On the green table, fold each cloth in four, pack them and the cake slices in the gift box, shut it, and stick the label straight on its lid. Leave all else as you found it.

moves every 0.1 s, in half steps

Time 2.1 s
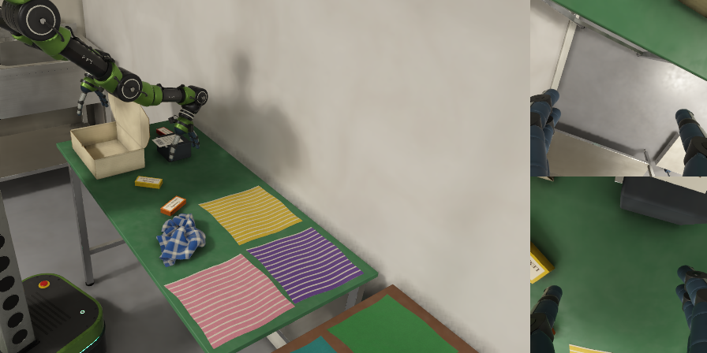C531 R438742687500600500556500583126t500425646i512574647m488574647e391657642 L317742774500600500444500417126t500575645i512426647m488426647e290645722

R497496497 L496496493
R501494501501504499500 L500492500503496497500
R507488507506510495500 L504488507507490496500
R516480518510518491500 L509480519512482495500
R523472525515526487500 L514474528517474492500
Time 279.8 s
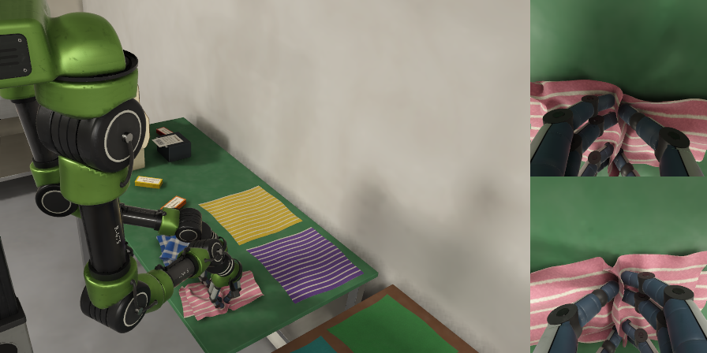C531 R493762503496599510412501453000t500493646i512511646m488508648e444677417 L484762521505599491588500547000t500508647i512488647m488494648e386677505

Rt500531480i500479489m500476486 L497506500t500497499i500501500m500504499
R497504497i500479490 Lt500486494i500509497m500512495
L497504500t500476487i500516493m500519490
R497504497 Lt500469480i500523489m500525485
Lm500526485
R497506497t500530481 L494504500i500521489
hold
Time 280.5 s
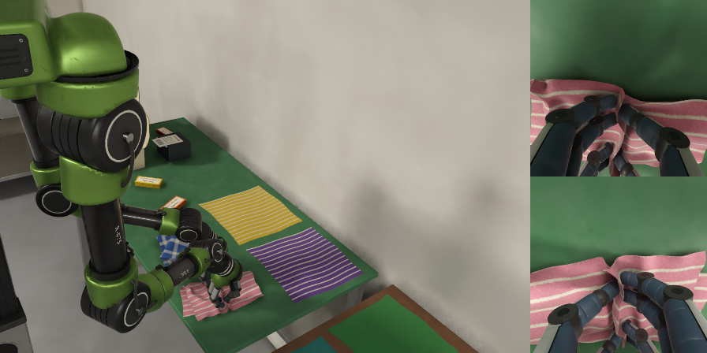C531 R493763503496599510412501453000t500494646i512510645m488509647e444677417 L484762521505599491588500547000t500507646i512491646m488494648e385677505

hold
R497504497 L497506500
hold
hold
hold
R499506496 L496504498
hold
hold
hold
R497504497 L497506500
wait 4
R499494496 L496492498
R499480496499500501500 L494478500
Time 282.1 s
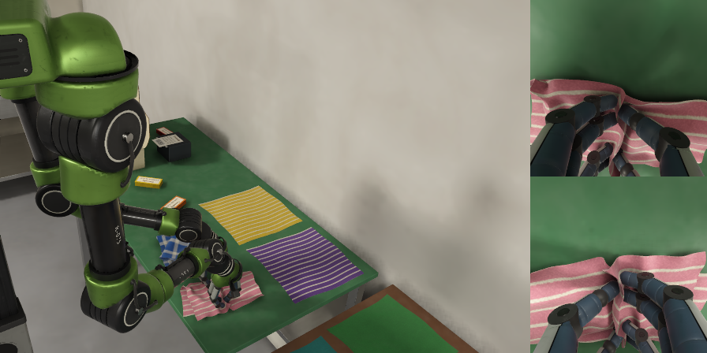C531 R493763503496599510412501453000t500493646i512510645m488509647e444677417 L484762521505599491588500547000t500507646i512491646m488494648e385677505

R499458496 L496458501
R497438497 L497440500
R496428496 L497428500499500501500
R497426497 L496426501
R499426499 L497426503
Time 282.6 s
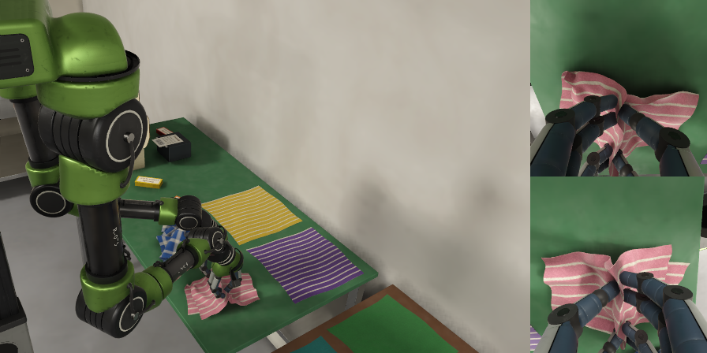C531 R493751503495599509412500453000t500494646i512509645m488509647e442677414 L483751521505599490588500547000t500507646i512491646m488494648e382677504

R500426500499500501500 L499426501
R500426500 L499426501
R500426500 L497426500
R499426499500498500500 L497426500500498500500
R499426499 L497426500
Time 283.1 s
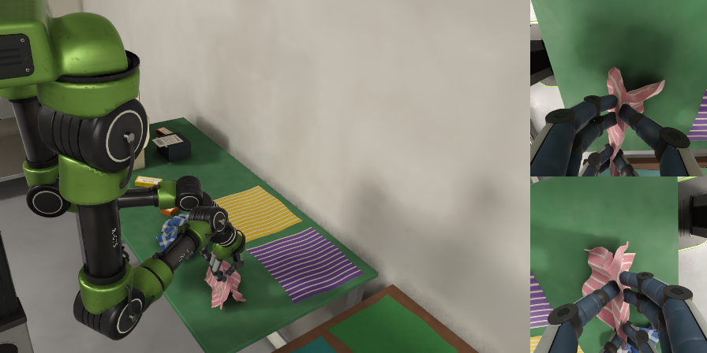C531 R493735503495599509412499453000t500494646i512509645m488509647e441677412 L483735521505599490588500547000t500507646i512491646m488494648e380677504

R499426499500496500500 L497426500500496500500
R497426500500496500500 L497426500501496501500
R497426500500492500500 L494426500501492501500
R496426501500490500500 L492426500500490500500
R496426501500488500500 L486426499500488500500
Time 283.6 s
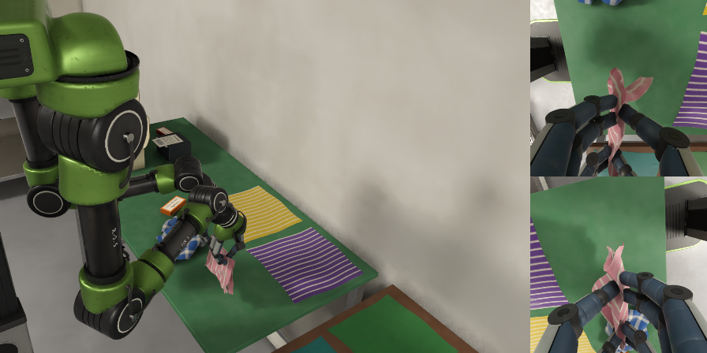C531 R493721503494599509413500450000t500494646i512509645m488509647e442677413 L483721521505599491587500550000t500507646i512491646m488494648e380677504

R494426503499488499500 L483426499500488500500
R491426502499488501500 L482426498500488500500
R491428502499488501500 L482430498501488501500
R493440501500490500500 L483440499500490503500
R494454500500492500500 L486454499500492503500
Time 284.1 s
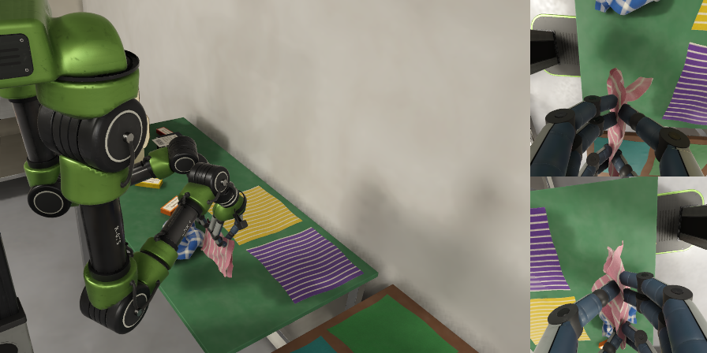C531 R492705504493599508419499442000t500494646i512509645m488509647e443677417 L480704521506599491582500558000t500507646i512491646m488494648e381677504

R497472500 L492472500
L494486500500498500500
hold
R499498499 L497498500
hold
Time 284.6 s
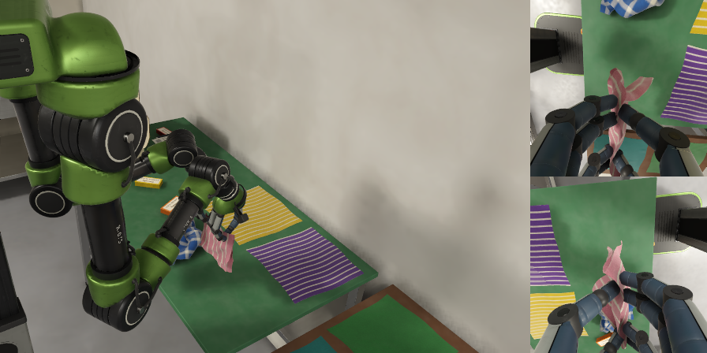C531 R491701504493599508420499440000t500494646i512509645m488509647e444677418 L479701521506599491580501559000t500507646i512491646m488494648e382677504

hold
hold
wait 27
B500502500
B499506500
B499511500
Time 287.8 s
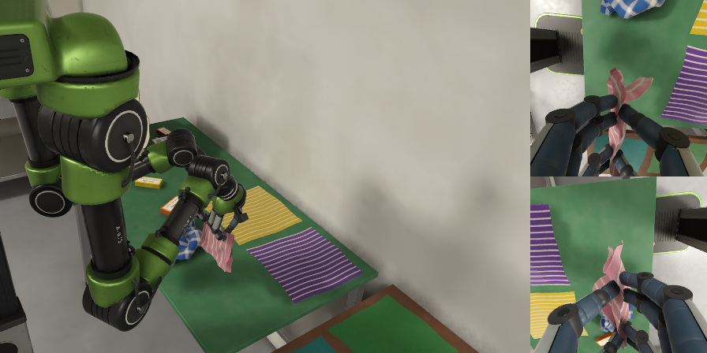C531 R491701504493599508420499440000t500494646i512509645m488509647e443677419 L478701521506599491580501559000t500507646i512491646m488494648e381677505

B499516500
B499520500
B498524500
B498528500
B497532500
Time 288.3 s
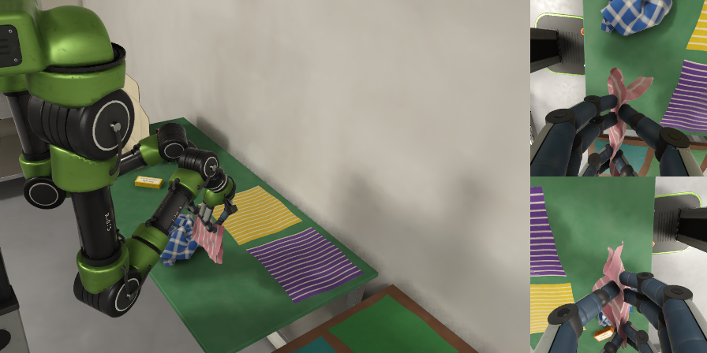C531 R483701514493599508420499440000t500494646i512509645m488509647e436677427 L470701530506599491580501559000t500507646i512491646m488494648e373677514

B497536500
B497540500
B497544500
B496547499
B496550499
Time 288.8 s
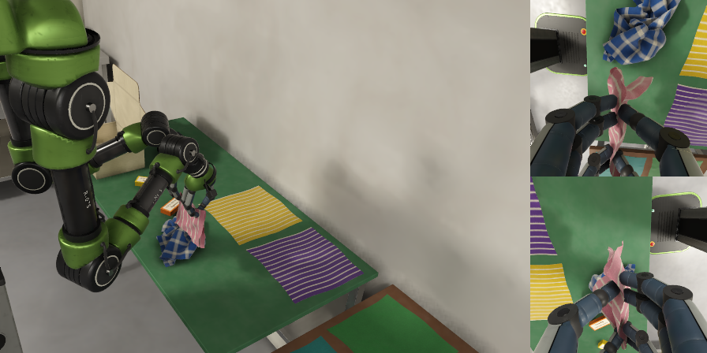C531 R468701530493599508420499440000t500494646i512509645m488509647e421677444 L456701547506599491580501559000t500507646i512491646m488494648e359677530

B496554500
B496557500
B496559500
B495561500
B495563500
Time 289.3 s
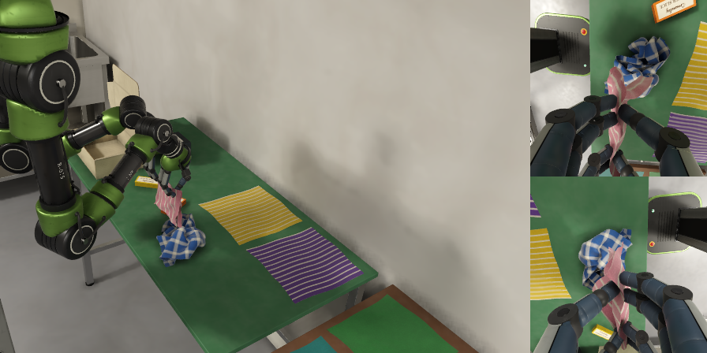C531 R450701551493599508420499440000t500494646i512509645m488509647e400677468 L437701568506599491580501559000t500507646i512491646m488494648e338677554

B495565500
B495567500
B494569500
B494570500
B495571500
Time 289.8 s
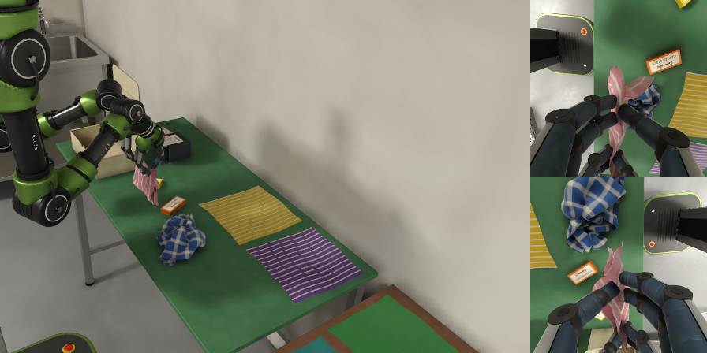C531 R423701582493599508420499440000t500494646i512509645m488509647e376677495 L411701598506599491580501559000t500507646i512491646m488494648e314677582

B495571500
B495571499
B494571499
B494571500
B495570500
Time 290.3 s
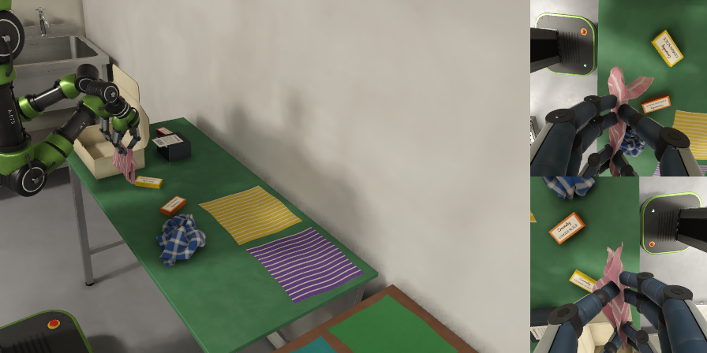C531 R398701611493599508420499440000t500494646i512509645m488509647e350677525 L385701628506599491581501559000t500507646i512491646m488494648e288677611

B495569500
B495568500
B495567500
B495565500
B495563500
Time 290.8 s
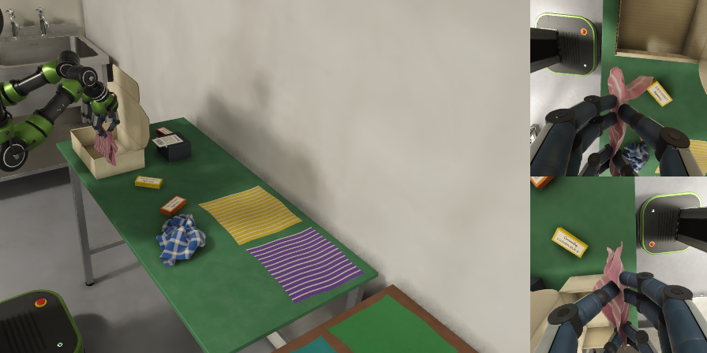C531 R373701639493599508420499441000t500494646i512509645m488509647e326677553 L361701656506599491581501559000t500507646i512491646m488494648e264677639

B495560500
B495558500
B496555500
B496553499
B496550500
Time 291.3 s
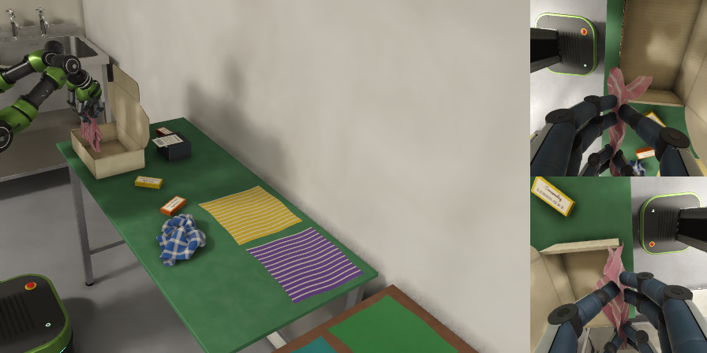C531 R353701663493599508420499441000t500494646i512509645m488509647e305677576 L340701679506599491581501559000t500507646i512491646m488494648e244677663

B496546500
B497542500
B497539500
B497535500
B498531500
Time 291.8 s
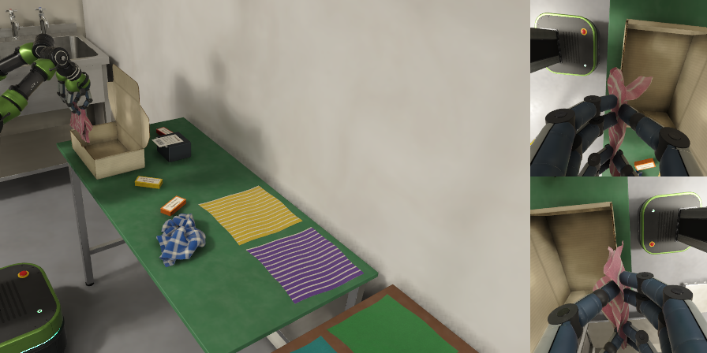C531 R338701680493599508420499441000t500494646i512509645m488509647e291677593 L325701697506599491581501559000t500507646i512491646m488494648e229677680

B498527500
B498523500
B499518500
B499514500
B499509500
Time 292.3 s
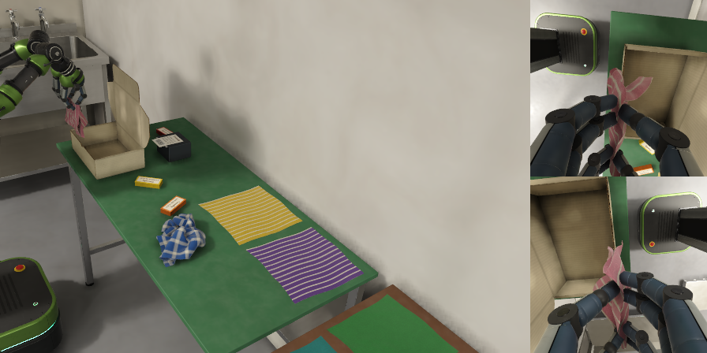C531 R330701689493599508420499441000t500494646i512509645m488509647e283677602 L318701705506599491581501559000t500507646i512491646m488494648e221677689

B500505500
hold
hold
hold
hold
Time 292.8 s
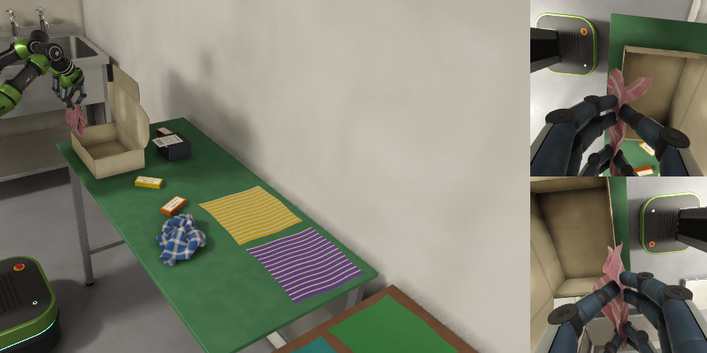C531 R330701689493599508420499441000t500494646i512509645m488509647e282677603 L317701706506599491581501559000t500507646i512491646m488494648e220677690

hold
hold
R497498500 L497498500
hold
hold
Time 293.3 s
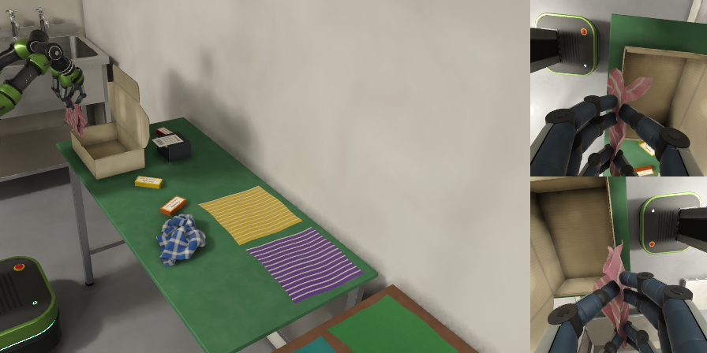C531 R330701689493599508420499441000t500494646i512509645m488509647e282677603 L317701706506599491581501559000t500507646i512491646m488494648e220677690

hold
hold
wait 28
R490502492499500501500 L492502494499500501500
R481504488497500503500 L481504488497500503500
R466508480495500507500 L467508479495500507500
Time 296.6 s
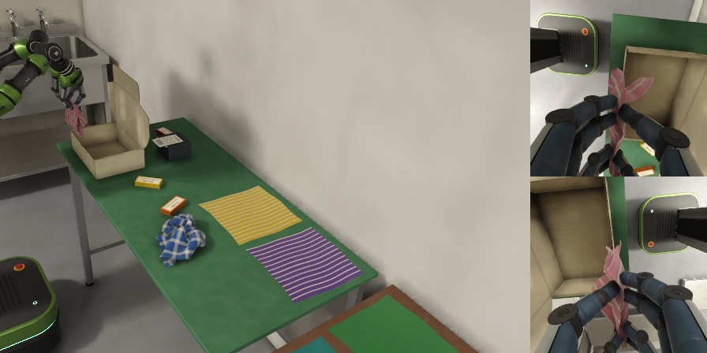C531 R329701689492599507420498441000t500494646i512509645m488509647e282677603 L316701705505599490581502559000t500507646i512491646m488494648e220677690

R456512475494500508500 L457512474494500508500
R453518472492498510500 L453518470492500512500
R452524471491498511500 L453524470492498512500
R456530473491500514500 L457530471492498512500
R460536474492500512500 L462538473491500511500
